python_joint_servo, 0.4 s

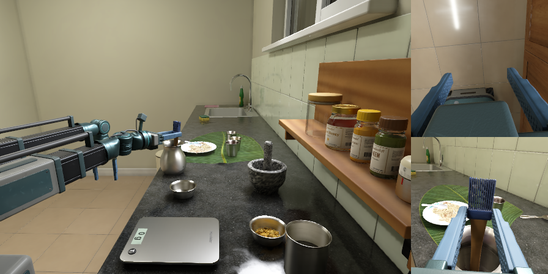R joints 20 49 65 -78 -18 -102, 723 -493 1061, 79 -61 -7, -61 -79 0, 35. L joints -23 200 206 0 -90 23, 790 -151 839, 0 0 -100, 0 -100 0, 80. Torso joints 589. Camera -254 -670 1313, 96 5 -26, 5 -100 -2
right.servo_j([0.352, 0.049, 0.065, -1.357, -0.309, -1.775])
right.gripper.move(0.035)
left.servo_j([-0.410, 0.200, 0.206, -0.001, -1.572, 0.410])
left.gripper.move(0.080)
torso.move(0.589)

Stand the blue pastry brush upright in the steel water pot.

right.gripper.move(0.046)
